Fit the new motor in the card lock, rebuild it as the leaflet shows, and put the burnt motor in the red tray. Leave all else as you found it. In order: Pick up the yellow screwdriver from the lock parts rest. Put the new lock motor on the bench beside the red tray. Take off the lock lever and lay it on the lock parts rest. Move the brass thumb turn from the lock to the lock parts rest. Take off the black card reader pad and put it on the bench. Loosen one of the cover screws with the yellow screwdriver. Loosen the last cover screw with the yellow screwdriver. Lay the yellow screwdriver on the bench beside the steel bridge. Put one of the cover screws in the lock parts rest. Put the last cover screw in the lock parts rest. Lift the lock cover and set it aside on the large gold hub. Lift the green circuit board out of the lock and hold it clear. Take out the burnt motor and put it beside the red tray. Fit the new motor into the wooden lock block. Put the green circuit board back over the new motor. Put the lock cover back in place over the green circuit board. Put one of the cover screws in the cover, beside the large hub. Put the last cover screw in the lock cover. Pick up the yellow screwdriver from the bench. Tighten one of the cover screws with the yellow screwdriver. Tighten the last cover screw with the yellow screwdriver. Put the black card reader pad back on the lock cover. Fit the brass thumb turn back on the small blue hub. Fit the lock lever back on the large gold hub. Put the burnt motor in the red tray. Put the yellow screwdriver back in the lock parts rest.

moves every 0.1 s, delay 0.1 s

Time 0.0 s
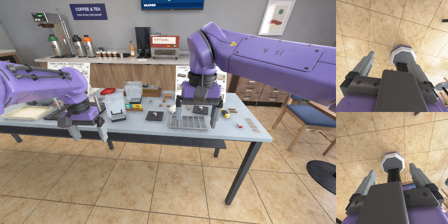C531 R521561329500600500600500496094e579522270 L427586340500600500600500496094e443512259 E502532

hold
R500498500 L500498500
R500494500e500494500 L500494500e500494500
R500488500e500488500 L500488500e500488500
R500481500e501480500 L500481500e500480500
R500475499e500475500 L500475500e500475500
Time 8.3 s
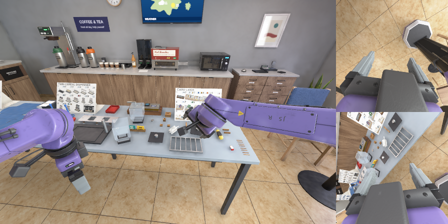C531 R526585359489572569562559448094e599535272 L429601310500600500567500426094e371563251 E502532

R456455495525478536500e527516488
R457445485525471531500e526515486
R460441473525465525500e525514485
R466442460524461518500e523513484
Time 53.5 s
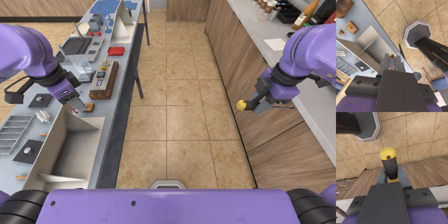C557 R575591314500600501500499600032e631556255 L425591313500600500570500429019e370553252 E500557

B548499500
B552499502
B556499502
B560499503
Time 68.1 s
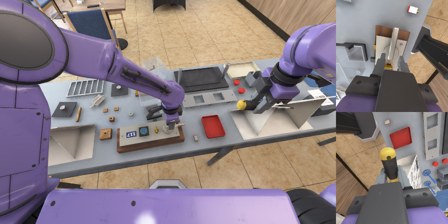C557 R575591313500600500500500600032e631556254 L502635320500600500518500402036e452521289 E500557

Le517494488
hold
hold
hold
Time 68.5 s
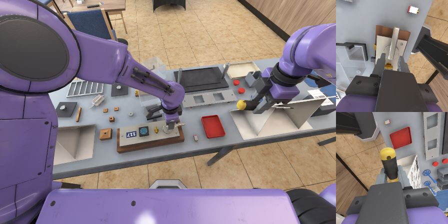C557 R575591313500600500500500600032e631556254 L502635320500600500518500402036e459518283 E500557

L500500500
hold
L501505500
L501511500
L500518501e504511509
L500523500e502514513
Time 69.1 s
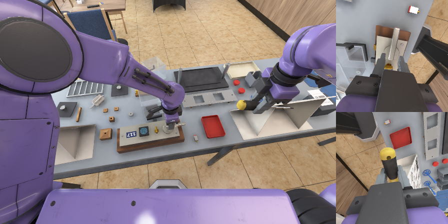C557 R575591313500600501500499600032e631556254 L503637320500600500519500402036e460520285 E500557

L500523500e500515514
L500520500e500514512
L499513500e500509508
L499507500501500500464e500505504
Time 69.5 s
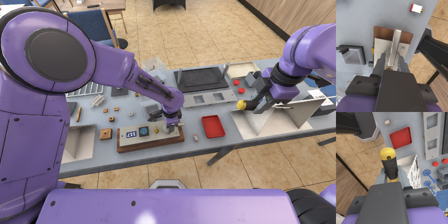C557 R575591313500600500500500600032e631556254 L502644320500600500518500402036e460524289 E500557

hold
hold
hold
hold
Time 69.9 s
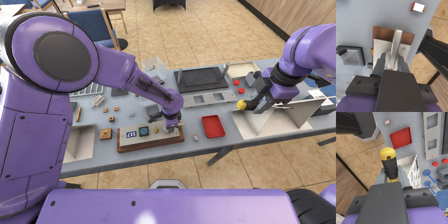C557 R575591313500600500500500600032e631556254 L502645320500600500518500402036e460525289 E500557

hold
L500499500
L500493500
L500484500
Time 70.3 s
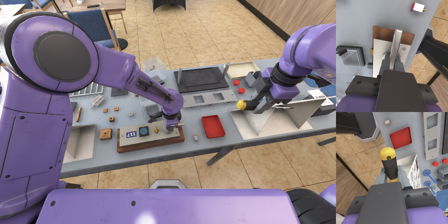C557 R575591313500600500500500600032e631556254 L502645320500600500518500402016e460525289 E500557

L500473500
L498466499500501500500
L485465498500508500500
L468470498499517500500
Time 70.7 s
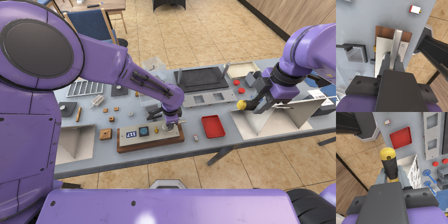C557 R575591313500600500500500600032e631556254 L501636320500600501517501401016e456519286 E500557

L450479498499526500500
L438489498500532500500
L432496497500535500500
L430499497500537500500
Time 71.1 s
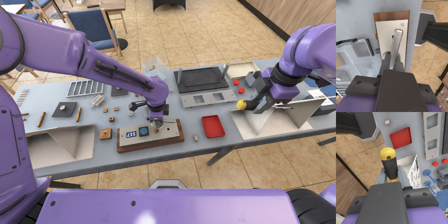C557 R575591313500600500500500600032e631556254 L484631320501600501485501401016e438515284 E500557

L430500496500538501500
L430500496500538501500
L429500496500538501500
L429500497500537501500
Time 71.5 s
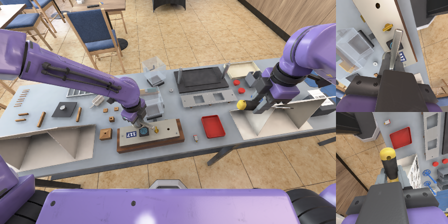C557 R575591313500600500500500600032e631556254 L462631319501600501446501416016e416516280 E500557

L428500497500537501500e429521472
L429500497500537501500e431526466
L429501497500538501500
L430502497500537501500
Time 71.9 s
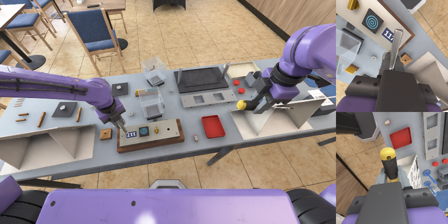C557 R575591313500600500500500600032e631556254 L439631318501600501417501445016e393523270 E500557

L434510497500535501500
L441520497500531501500
L456533497499524501500
L471542499499515501500e483531502
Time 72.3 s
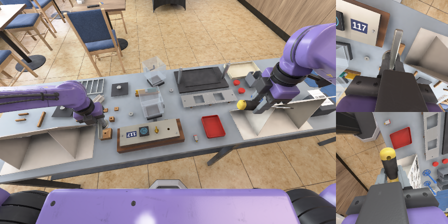C557 R575591313500600501500499600032e631556254 L422634317501600501403501474016e382532261 E500557

L485542499499508501500e492524511
L493535500
L497522500
hold
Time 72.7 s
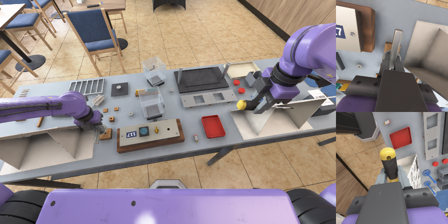C557 R575591313500600500500500600032e631556254 L416647317500600500401500484016e378541263 E500557

hold
hold
hold
hold
L501501500
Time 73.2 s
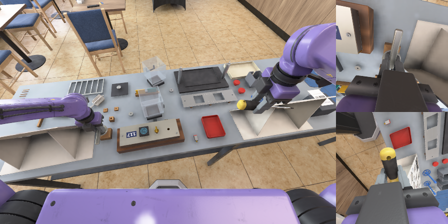C557 R575591313500600500500500600032e631556254 L416648317500600500401500484016e378541264 E500557

L501503500
L501506501
L500508500
L500509500
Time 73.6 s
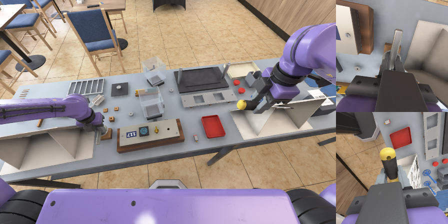C557 R575591313500600501500499600032e631556254 L416650317500600500401500484016e378542265 E500557

L500509500
hold
hold
hold
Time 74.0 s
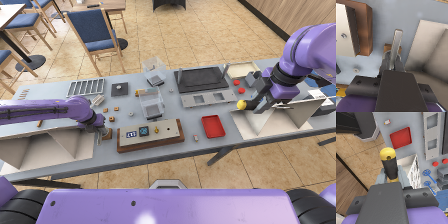C557 R575591313500600500500500600032e631556254 L416653317500600500401500484016e379542267 E500557

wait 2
Le509486506
Le521474515
Le533464521
Le539463523
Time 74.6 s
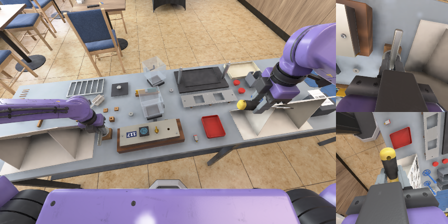C557 R575591313501600500500500600032e631556254 L417653317500600500401500484016e384537270 E500557

Le542466523
Le543470522
Le543475520
Le539480517
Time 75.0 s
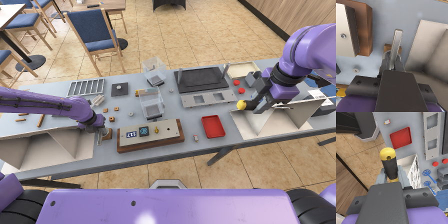C557 R575591313500600500500500600032e631556254 L416653317500600500401500484016e393529276 E500557

hold
hold
hold
hold
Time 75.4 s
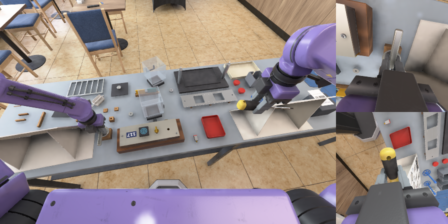C557 R575591313500600500500500600032e631556254 L416653317500600500401500484016e403524280 E500557

hold
hold
L499504499
L499509499
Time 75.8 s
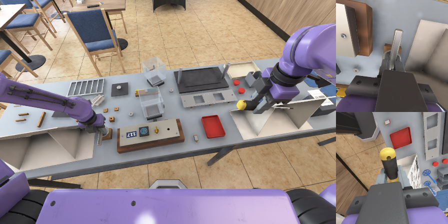C557 R575591313500600500500500600032e631556254 L416653317500600500401500484016e403524280 E500557

L499513499
L499513499
L499509499
L499505499500500500516
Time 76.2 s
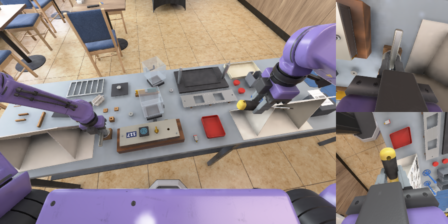C557 R575591313500600500500500600032e631556254 L416657317500600500401500484016e403526283 E500557

hold
hold
L500500500
L500499500
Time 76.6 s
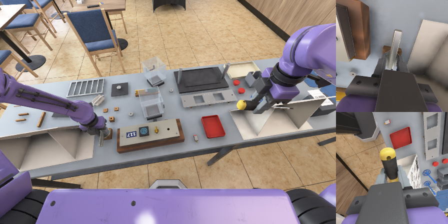C557 R575591313500600501500499600032e631556254 L416658317500600500401500484032e404527283 E500557

L500492501e502494496
L501483500
L504474500
R500499499 L511470499
L528474499
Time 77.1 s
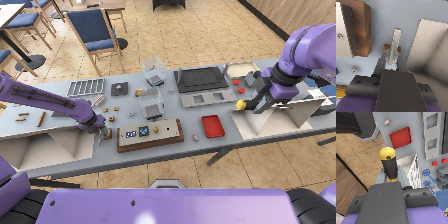C557 R575591313500600500500500600032e631556254 L416653317500600500401500484032e404524281 E500557

L546480500500500500503
L560485499
L568487500500499500495
L570488499
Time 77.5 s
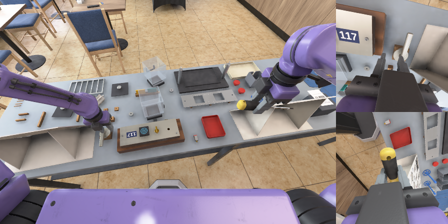C557 R575591313501600500500500600032e631556254 L431645317500600501401500484035e415517280 E500557

L571488498
L570488498
L570488498500499499500
L570488499
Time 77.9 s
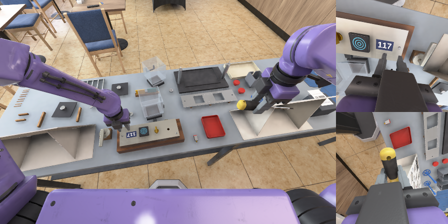C557 R575591313500600500500500600032e631556254 L450642317499600501401500483030e426515282 E500557

L571488499
L568488499
L563490499
L547498499
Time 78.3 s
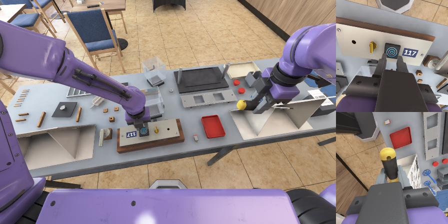C557 R575591313500600500500500600032e631556254 L475638317500600501402500482030e441514283 E500557

L531505500
L515507500
L507505500500499499500
L502502500
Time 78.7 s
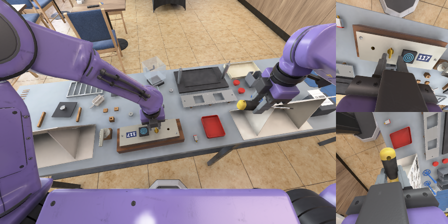C557 R575591313500600501500499600032e631556254 L485639317500600500402500482030e447516285 E500557

hold
L500500500500500500500
hold
hold
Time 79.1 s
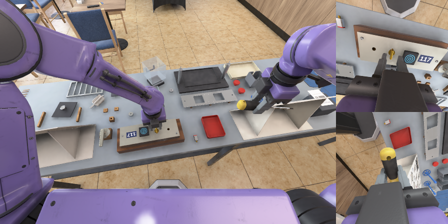C557 R575591313500600501500499600032e631556254 L486639317500600501402500481030e447516285 E500557

L500508501
L500516501499500500500e510509507
L500522501e513513510
L500523501e513513510
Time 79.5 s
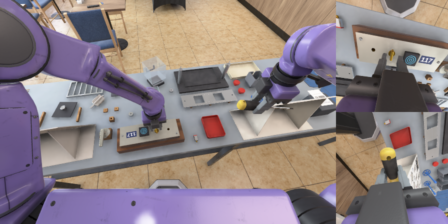C557 R575591313500600501500499600032e631556254 L486643317500600500402500481030e449518287 E500557

L500517500e509510507
Le505505504
hold
hold
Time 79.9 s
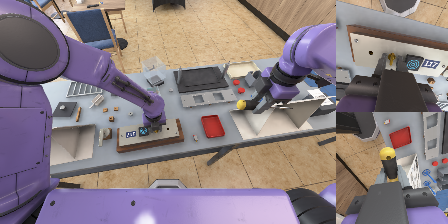C557 R575591313500600500500500600032e631556254 L486647317500600499402500481030e451521289 E500557

hold
L500500500500500500470
hold
hold
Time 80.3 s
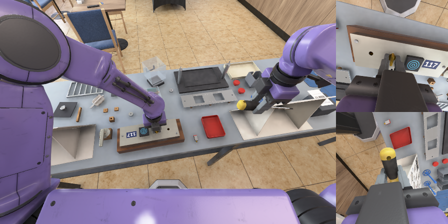C557 R575591313500600500500500600032e631556254 L486647317500600500402500481007e451521289 E500557

hold
L499498500
L499491500
L499482500
L499471500
L496465501
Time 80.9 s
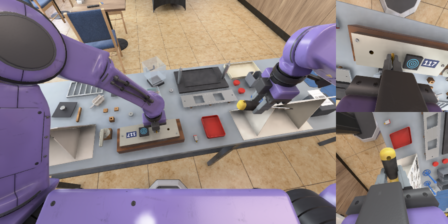C557 R575591313500600500500500600032e631556254 L486644317500600500402500481007e449518287 E500557

L479469507
L460478515
L443488522500501500500
L434495525
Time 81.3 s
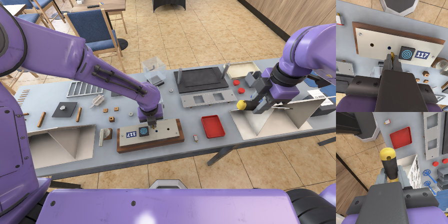C557 R575591313500600501500499600032e631556254 L478635320500600500402500482007e438514284 E500557

L431499526
L431500525
L431500525500501501500
L430500525
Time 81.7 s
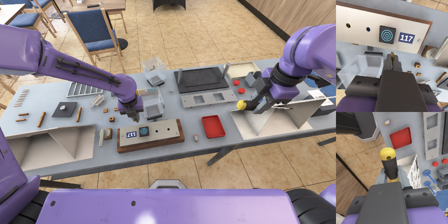C557 R575591313500600500500500600032e631556254 L457634328501600500402501482007e422516283 E500557

L430500526
L430502526
L433507525
L437515523
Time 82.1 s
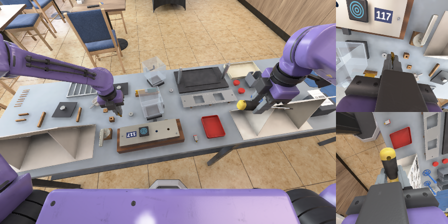C557 R575591313500600501500499600032e631556254 L435634337501600499401500483007e408522282 E500557

L451528518500501501500
L466540512
L482541506
L493535503
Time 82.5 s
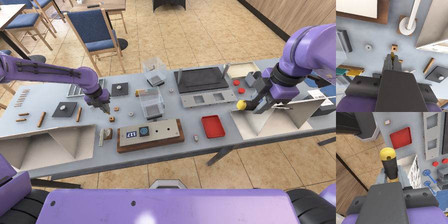C557 R575591313500600501500499600032e631556254 L420641342500600499401500484007e403528284 E500557

L499521501
L501510500501500500500
hold
hold
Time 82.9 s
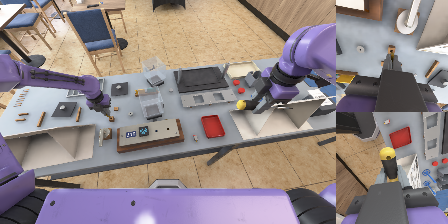C557 R575591313500600500500500600032e631556254 L418650343500600500401500484007e403534288 E500557

hold
hold
L500504500
L500508500
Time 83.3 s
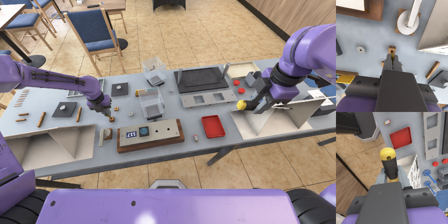C557 R575591313500600500500500600032e631556254 L418651343500600500401500484007e403534288 E500557

L500511500
L500512500501500500500
L500509500
hold
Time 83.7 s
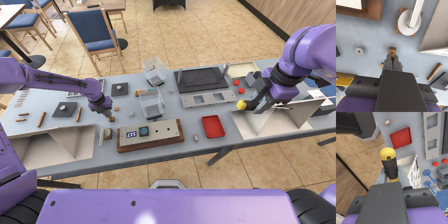C557 R575591313500600500500500600032e631556254 L418654343500600500401500484007e403536290 E500557

hold
hold
hold
L500504500
L500509500
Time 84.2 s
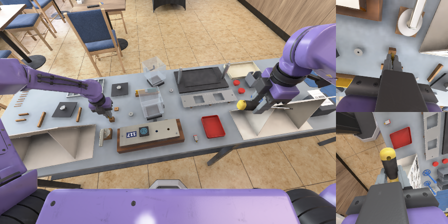C557 R575591313500600500500500600032e631556254 L418655343500600500401500484007e403536290 E500557

L500512500
L500512500
L500509500
L500505500500500500516
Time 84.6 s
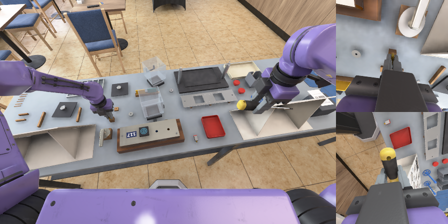C557 R575591313500600500500500600032e631556254 L418658343500600500401500484007e404538291 E500557

hold
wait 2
L500499500
L500492500
L501484499
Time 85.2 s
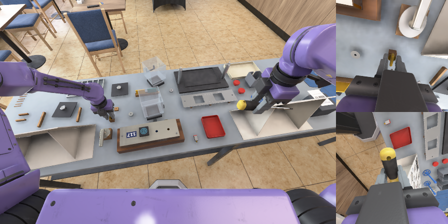C557 R575591313500600500500500600032e631556254 L418659343500600500401500484023e404539292 E500557

L507477496
L517473491
L532475483
L546478476500499500540
